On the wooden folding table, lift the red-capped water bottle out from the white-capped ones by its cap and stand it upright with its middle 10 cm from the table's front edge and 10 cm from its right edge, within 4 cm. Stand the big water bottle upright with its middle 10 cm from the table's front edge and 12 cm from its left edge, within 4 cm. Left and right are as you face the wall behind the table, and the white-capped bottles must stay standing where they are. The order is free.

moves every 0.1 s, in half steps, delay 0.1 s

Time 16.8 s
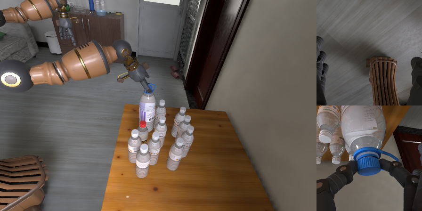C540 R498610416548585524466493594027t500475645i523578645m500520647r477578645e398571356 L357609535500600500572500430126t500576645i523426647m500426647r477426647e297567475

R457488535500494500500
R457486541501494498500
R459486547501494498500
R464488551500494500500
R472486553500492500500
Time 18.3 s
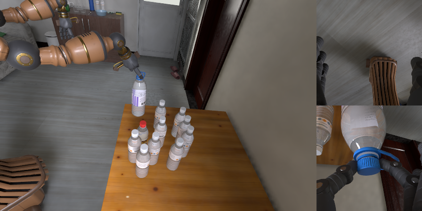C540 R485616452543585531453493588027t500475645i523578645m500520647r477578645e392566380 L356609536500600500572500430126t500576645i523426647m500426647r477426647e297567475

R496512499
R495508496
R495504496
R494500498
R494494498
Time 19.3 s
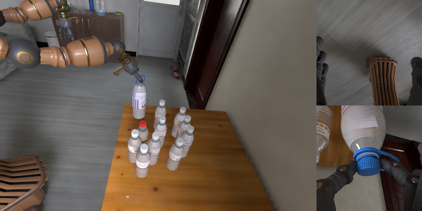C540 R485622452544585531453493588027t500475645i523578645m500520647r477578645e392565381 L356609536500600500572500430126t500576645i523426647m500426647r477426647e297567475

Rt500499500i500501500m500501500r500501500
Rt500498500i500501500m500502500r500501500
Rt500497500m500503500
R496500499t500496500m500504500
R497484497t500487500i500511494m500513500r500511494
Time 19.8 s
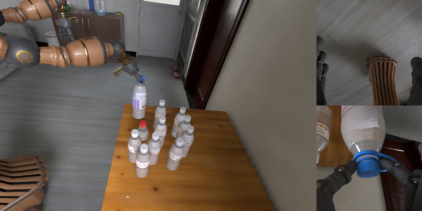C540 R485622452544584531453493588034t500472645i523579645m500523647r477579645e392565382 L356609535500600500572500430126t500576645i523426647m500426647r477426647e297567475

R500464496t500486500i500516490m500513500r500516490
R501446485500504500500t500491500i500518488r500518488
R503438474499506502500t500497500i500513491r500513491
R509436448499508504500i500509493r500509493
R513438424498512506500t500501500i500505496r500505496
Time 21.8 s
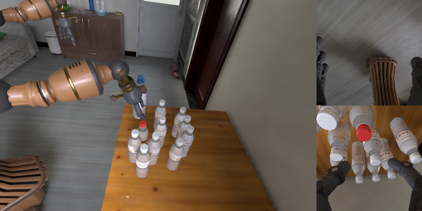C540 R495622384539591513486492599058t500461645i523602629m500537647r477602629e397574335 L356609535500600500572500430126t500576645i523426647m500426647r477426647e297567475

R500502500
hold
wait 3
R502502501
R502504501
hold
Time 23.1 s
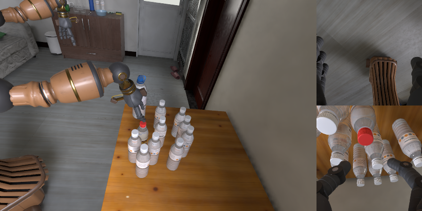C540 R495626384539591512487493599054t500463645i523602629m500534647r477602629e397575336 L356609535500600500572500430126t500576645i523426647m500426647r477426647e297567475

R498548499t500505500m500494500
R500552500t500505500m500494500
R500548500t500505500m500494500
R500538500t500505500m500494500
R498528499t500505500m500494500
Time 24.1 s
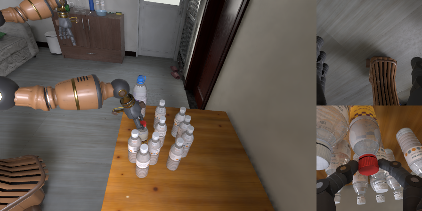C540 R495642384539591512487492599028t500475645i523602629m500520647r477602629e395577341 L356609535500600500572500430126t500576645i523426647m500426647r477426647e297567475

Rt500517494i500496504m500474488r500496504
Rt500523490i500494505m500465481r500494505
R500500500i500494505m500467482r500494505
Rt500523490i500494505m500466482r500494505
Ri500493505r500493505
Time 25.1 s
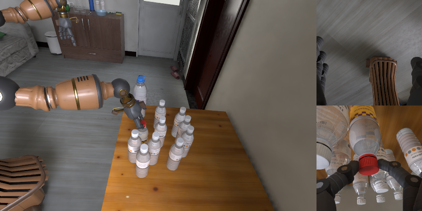C540 R495642384539591512487493599024t500477644i523587641m500519646r477587641e395577341 L356609535500600500572500430126t500576645i523426647m500426647r477426647e297567475

R498446499
R498430499
R498414499
R498406499
R498402499
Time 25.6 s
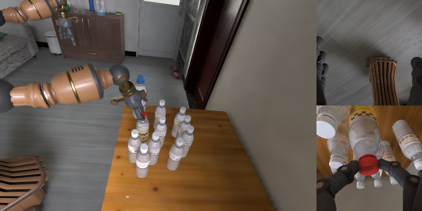C540 R495625384539591512487493599024t500477644i523585642m500519646r477585642e396575337 L356609535500600500572500430126t500576645i523426647m500426647r477426647e297567475

R498402499
R498402499
R498402499
R498402499
R498404499
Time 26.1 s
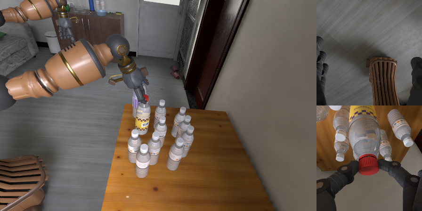C540 R495599384540591512487492599024t500477644i523585642m500519646r477585642e401569333 L356609535500600500572500430126t500576645i523426647m500426647r477426647e297567475

R498416499
R498430499
R497446501
R498460499
R498478499
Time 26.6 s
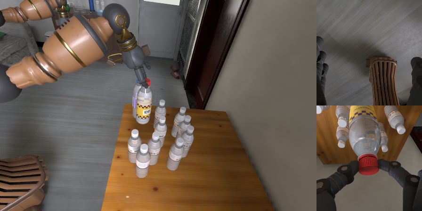C540 R495581384539591512486492599024t500477644i523585642m500519646r477585642e406563334 L356609535500600500572500430126t500576645i523426647m500426647r477426647e297567475

hold
R496494499
hold
R497494497
R497494490501506498500
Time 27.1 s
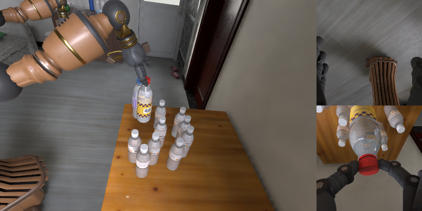C540 R495580384539591512487493599024t500477644i523585642m500519646r477585642e407562335 L356609535500600500572500430126t500576645i523426647m500426647r477426647e297567475

R494494481501512498500
R493494467500518500500
R491496456500524500500
R489494443500530500500
R486494435500536500500
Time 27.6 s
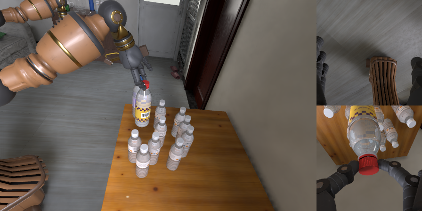C540 R494580376541591506503492600024t500477644i523585642m500519646r477585642e406562329 L356609535500600500572500430126t500576645i523426647m500426647r477426647e297567475

R487494431500538500500
R487496431500538500500
R488494434500538500500
R488494434500538500500
R488494434500536500500
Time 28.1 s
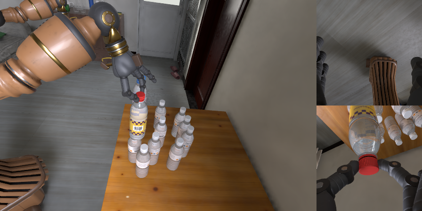C540 R492580357541591491538492592024t500477644i523585642m500519646r477585642e404559315 L356609535500600500572500430126t500576645i523426647m500426647r477426647e297567475

R490496436500536500500
R489494438500536500500
R488494440499534502500
R489494438499534502500
R488498434500536500500
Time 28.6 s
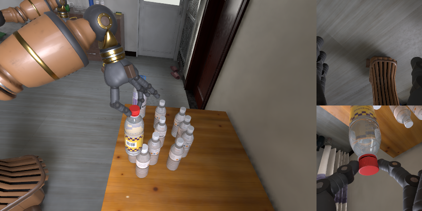C540 R489580340535591478566492575024t500477644i523585642m500519646r477585642e403553304 L356609535500600500572500430126t500576645i523426647m500426647r477426647e297567475

R489508432500538500500
R489522432500538500500
R490540434500538500500
R491556437500536500500
R492572448500530500500
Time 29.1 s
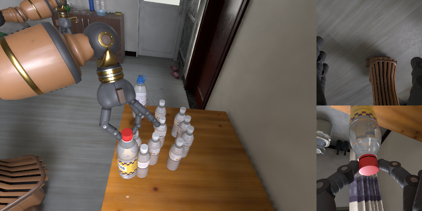C540 R487588321525591468588492547024t500477644i523585642m500519646r477585642e401546294 L356609535500600500572500430126t500576645i523426647m500426647r477426647e297567475

R492584459498522499500
R493590472498516499500
R494590481500512500500
R497590490
R497588497
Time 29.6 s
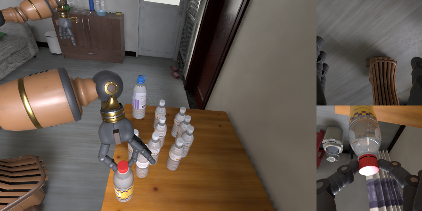C540 R485612312519591463595493530024t500477644i523585642m500519646r477585642e397554295 L356609535500600500572500430126t500576645i523426647m500426647r477426647e297567475

R497582501
R497572501
R497562503
R497552501
R497544501
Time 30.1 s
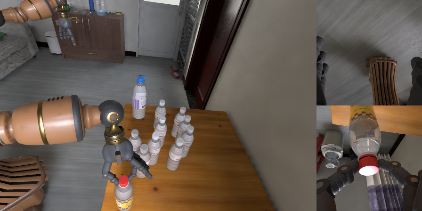C540 R485634312519591463595493530024t500477644i523585642m500519646r477585642e394566304 L356609535500600500572500430126t500576645i523426647m500426647r477426647e297567475

R499534502
R499524502
R497514501
R497506501
hold
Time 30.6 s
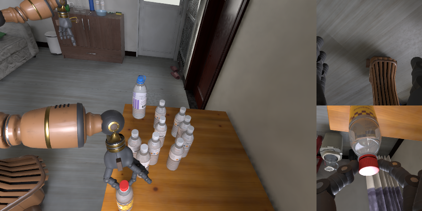C540 R485642312519591463595492531024t500477644i523585642m500519646r477585642e394570309 L356609535500600500572500430126t500576645i523426647m500426647r477426647e297567475

hold
hold
R501506498t500517494m500473488
R499508497t500506498m500490497
Rt500499500m500501500
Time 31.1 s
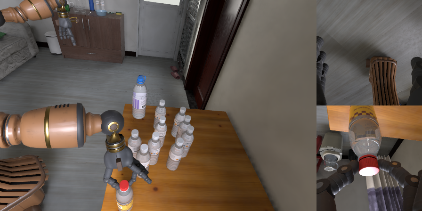C540 R485643312519591463595492531024t500477644i523585642m500519646r477585642e394570309 L356609535500600500572500430126t500576645i523426647m500426647r477426647e297567475

Rt500498500m500502500
Rt500497500m500502500
R501502498t500495500m500503500
R498486499t500487501i500508494m500514500r500508494
R496468500t500483500i500510493m500522499r500510493
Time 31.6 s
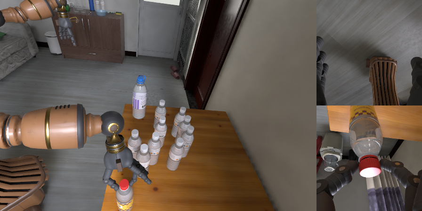C540 R485643312519591463595492531033t500473644i523585642m500524647r477585642e394571309 L356609535500600500572500430126t500576645i523426647m500426647r477426647e297567475

R491454501t500487500i500511493m500515499r500511493
R487446501i500511492m500507500r500511492
R475436504t500497500i500507494r500507494
R462432505i500504496r500504496
R446436508i500504497r500504497
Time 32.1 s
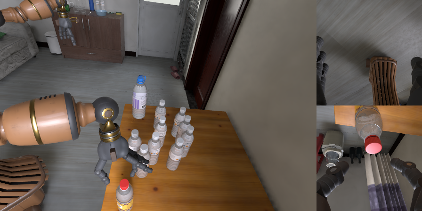C540 R481629313520591463595492531064t500459645i523599632m500541647r477599632e393565299 L356609535500600500572500430126t500576645i523426647m500426647r477426647e297567475

R436442510r500503498
R438456511r500504496
R447468510r500502498
R459478506
R471486504
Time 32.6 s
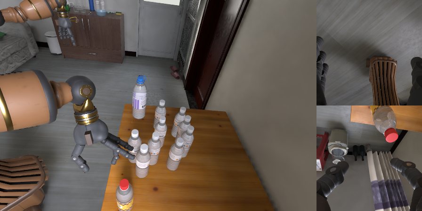C540 R466617315520591463595492531064t500459645i523602629m500540647r477600631e392544282 L356609535500600500572500430126t500576645i523426647m500426647r477426647e297567475

R484494503r500504497
hold
Rr500502498
hold
hold
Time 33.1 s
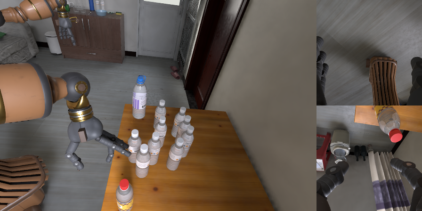C540 R463616316519591463595492531064t500459645i523603629m500540647r477603629e394535280 L356609535500600500572500430126t500576645i523426647m500426647r477426647e297567475

hold
hold
hold
hold
hold
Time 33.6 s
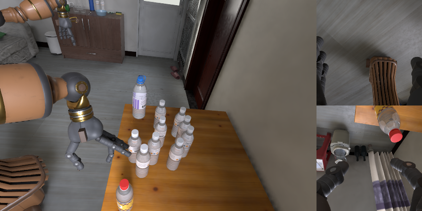C540 R463616316519591463595492530064t500459645i523603629m500540647r477603629e394535280 L356609535500600500572500430126t500576645i523426647m500426647r477426647e297567475

hold
hold
hold
hold
hold
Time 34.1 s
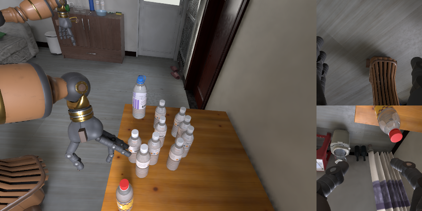C540 R463616316519591463595492530064t500459645i523603629m500540647r477603629e394535280 L356609535500600500572500430126t500576645i523426647m500426647r477426647e297567475

done
